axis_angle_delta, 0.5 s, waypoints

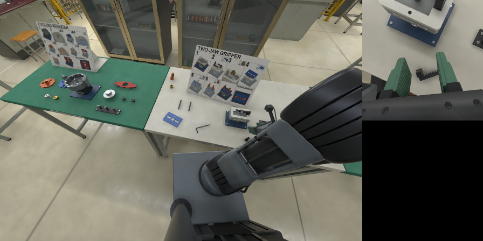R 271 -233 106, 56 12 -82, 30 -95 7, 42. Base. Camera 7 163 661, 51 -3 -86, -5 -100 0

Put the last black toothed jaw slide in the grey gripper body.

position: -3.5 0.4 -2.0; rotation: 0.27 0.13 0.96 11.5
base: 0.0 0.0 0.0
